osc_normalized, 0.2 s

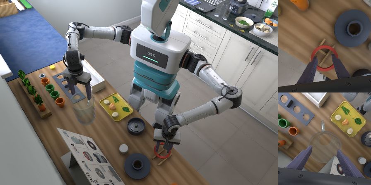R 517 -218 1086, 0 0 -100, -21 98 0, 86. L 477 290 922, 0 0 -100, 40 -91 0, 49. Base. Camera 1007 376 1939, -60 -30 -75, -51 86 7

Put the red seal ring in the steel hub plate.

[0.000, 0.000, 0.000, 0.000, 0.000, 0.000, -0.35, -0.082, -0.239, 0.061, 0.000, 0.000, 0.000, 0.16, 0.000, 0.000, 0.000]
